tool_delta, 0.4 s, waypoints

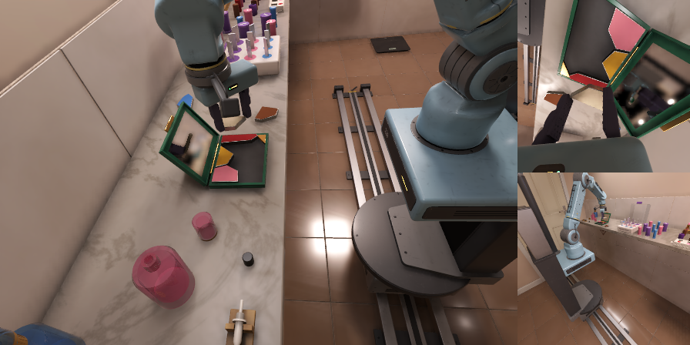R -102 295 396, -1 100 0, -81 -1 -59, 48. Base. Camera 1261, -9 74 67, 99 12 0

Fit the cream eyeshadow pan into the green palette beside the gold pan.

R521501539499501478495 B500500500
